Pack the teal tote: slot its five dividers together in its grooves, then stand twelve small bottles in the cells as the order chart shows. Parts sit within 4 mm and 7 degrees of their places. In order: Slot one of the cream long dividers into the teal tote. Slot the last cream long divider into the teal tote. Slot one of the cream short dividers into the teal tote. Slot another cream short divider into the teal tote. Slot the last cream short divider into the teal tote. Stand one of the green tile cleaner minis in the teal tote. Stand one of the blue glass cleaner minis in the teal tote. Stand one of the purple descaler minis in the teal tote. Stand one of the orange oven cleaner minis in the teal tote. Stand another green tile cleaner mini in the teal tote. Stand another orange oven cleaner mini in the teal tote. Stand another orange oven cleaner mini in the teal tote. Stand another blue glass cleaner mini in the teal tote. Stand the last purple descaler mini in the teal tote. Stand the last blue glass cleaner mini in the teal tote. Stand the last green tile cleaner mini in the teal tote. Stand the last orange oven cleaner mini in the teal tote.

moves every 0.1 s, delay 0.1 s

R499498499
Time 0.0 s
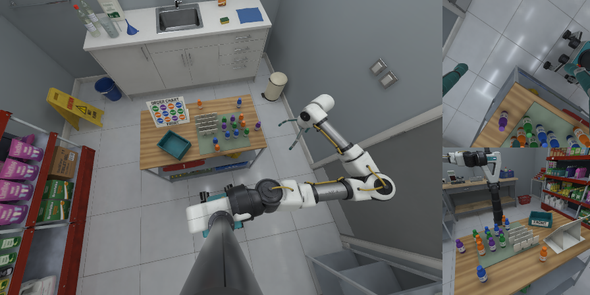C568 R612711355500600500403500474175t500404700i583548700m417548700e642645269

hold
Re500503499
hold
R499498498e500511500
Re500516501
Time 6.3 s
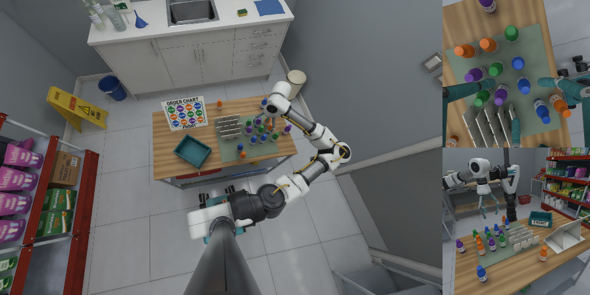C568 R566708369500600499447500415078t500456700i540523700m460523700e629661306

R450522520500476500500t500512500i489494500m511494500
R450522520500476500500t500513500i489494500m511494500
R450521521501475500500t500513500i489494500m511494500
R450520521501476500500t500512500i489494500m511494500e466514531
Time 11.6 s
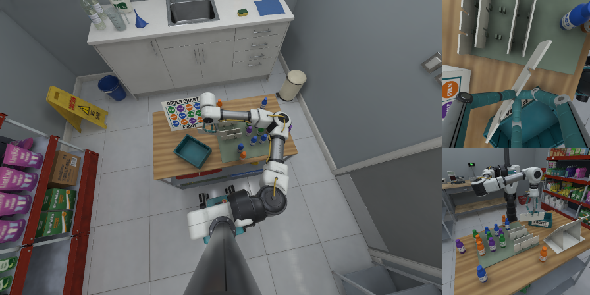C568 R481721362500600500482500402000t500493699i504503699m496503698e568663348

R443502454499519501500
R443503455499519501500
R444504455499519500500
R448505459500516500500
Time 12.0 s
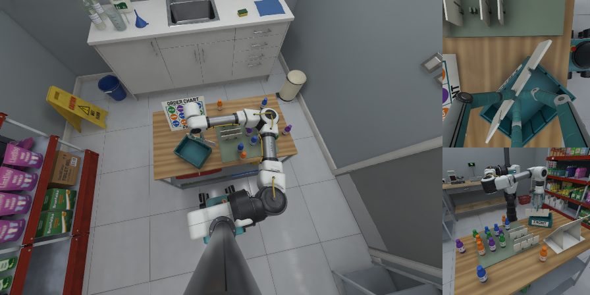C568 R463722348500600500462500408000t500493699i504503699m496503698e551663350

R454507463500513500500
R465508472
R476509480500505501500
R487506489
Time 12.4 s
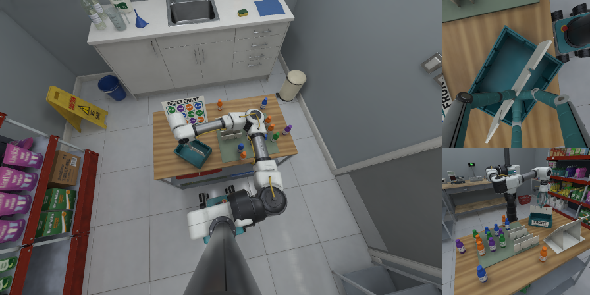C568 R450725337500600500450500414000t500493699i504503699m496503698e539665349

R494503494
hold
hold
hold
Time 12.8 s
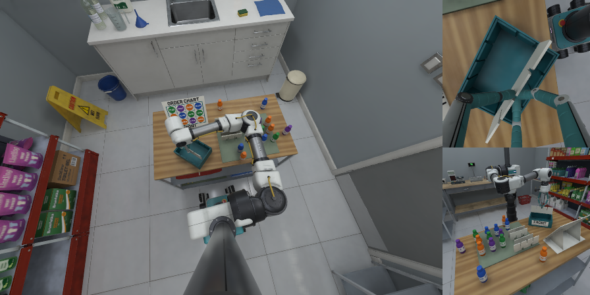C568 R447726335500600500448499415000t500493699i504503699m496503698e538665349

R501505500500499501500
R502510501
R502511501500499501500i480485489
R500509500
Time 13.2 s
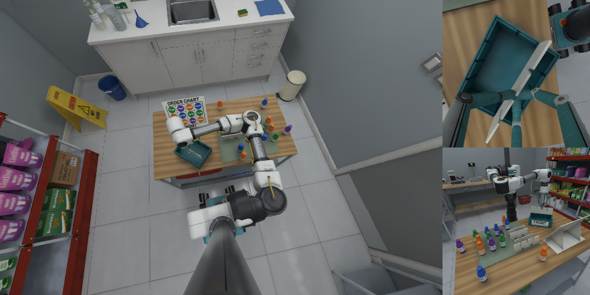C568 R448728336499600499449499414000t500493699i504503699m496503698e539666349

hold
hold
hold
hold
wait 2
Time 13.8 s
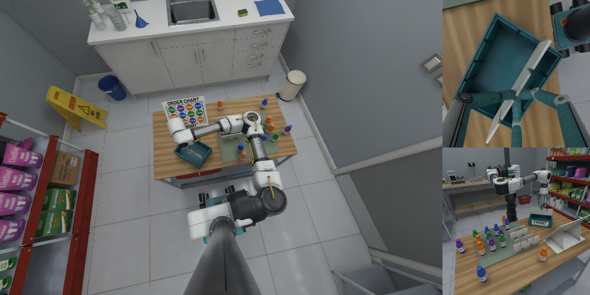C568 R448730336498600499449499414000t500493699i504503699m496503698e539668349

hold
R499500499
R499502499
R499503499
R499504499
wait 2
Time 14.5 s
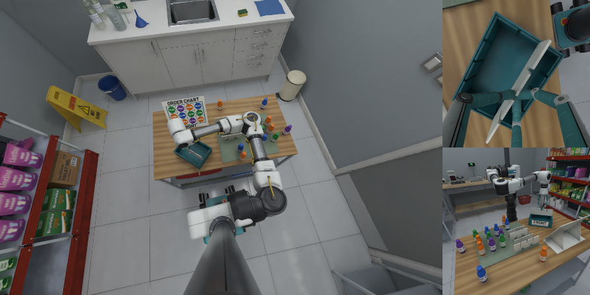C568 R448731336498600499449499414000t500493699i504503699m496503698e539669349

R500500498
hold
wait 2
R499499499
hold
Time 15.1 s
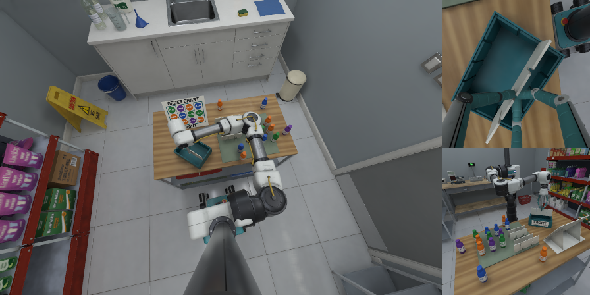C568 R448732336498600499449499414000t500493699i504503699m496503698e539669349

Ri481484489
hold
R499500499
hold
Rt500513495i487488493m515491493
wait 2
R499505498t500514495
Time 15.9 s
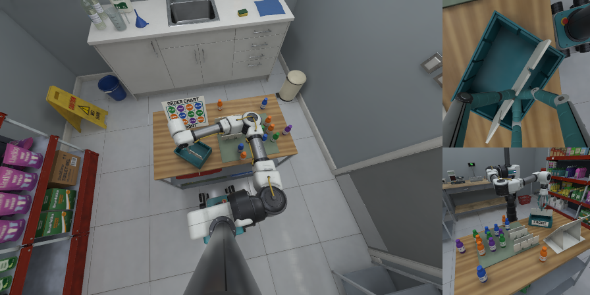C568 R448732336498600499449499414000t500492699i504503699m496503698e539669349

R499511498
R499520498
R500525499i485490492
R500527499
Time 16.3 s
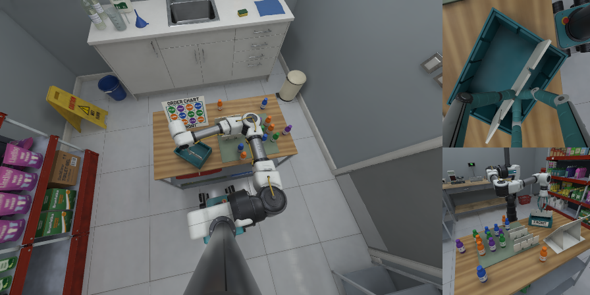C568 R448738336498600499449499414000t500492699i504503699m496503698e539672348

R500525499
R499522499501500500500e502508499
R499519499e501507499
R499515499
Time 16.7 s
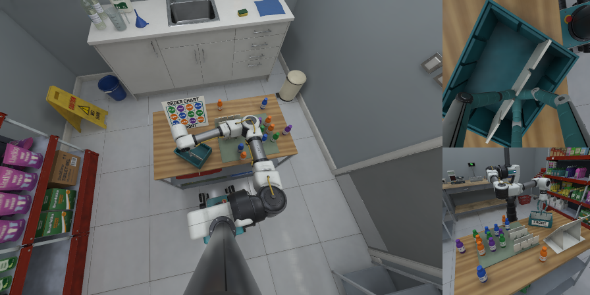C568 R448745336498600500449499414000t500492699i504503699m496504698e540675348

R499511498
R500506498
hold
R500500499
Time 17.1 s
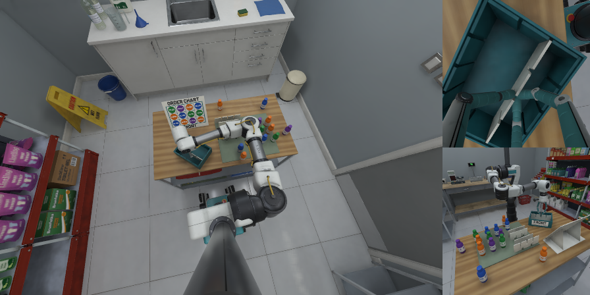C568 R448748336498600500449499414000t500492699i504504699m496504698e540677347

hold
Ri484489492m516490492
Rt500516494i481488490m518488491
R499501499t500508497i490494496m509494496
Rt500499500i500500501m500500501
R499502499i501500500m499501500
Rt500498500i502501500m499501500
R500500499t500498500i502501499m498501499
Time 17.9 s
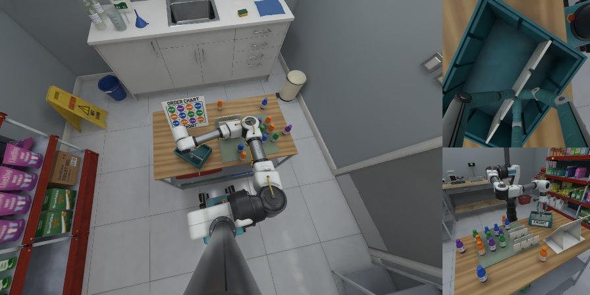C568 R448749336498600500449499414004t500490699i506505699m494505699e540677347

Rt500498500i502501500
R500490499t500491500i510505500m492504500
R499478499t500492500m491504500
R504467505m492503501
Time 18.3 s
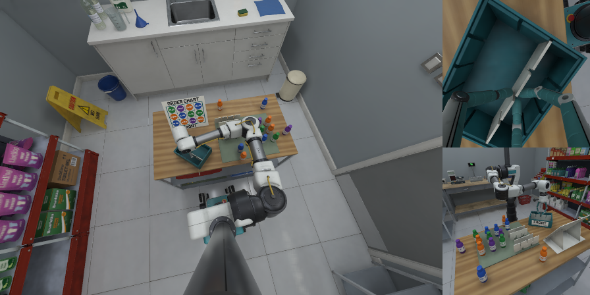C568 R448746336498600500449499414019t500482699i513509699m488508699e540676348

R514460515500498500500t500499501i503501500
R526464529500494499500
R537475540500490499500
R543487546500487499500
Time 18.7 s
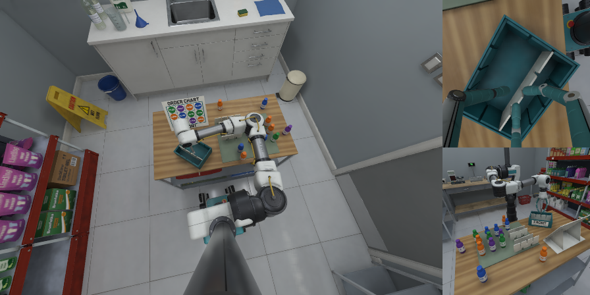C568 R454735344499600500454499411025t500481700i516510699m484509699e547669349

R546494550500485499500
R547497551500484499500
R546498551500483500500
R546499551500483500500
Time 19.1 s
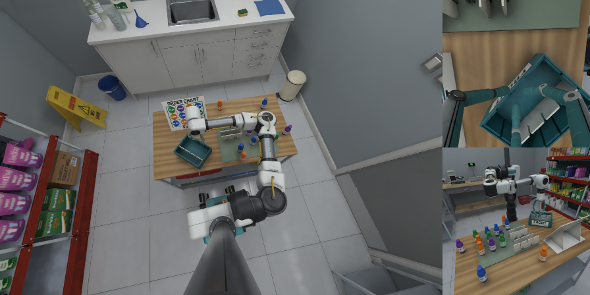C568 R467734358499600500467499406025t500481700i516510699m484509699e557668349

R546499551501483500500e535492495
R546499551501483499500
R547499551501483499500
R547499551501483499500
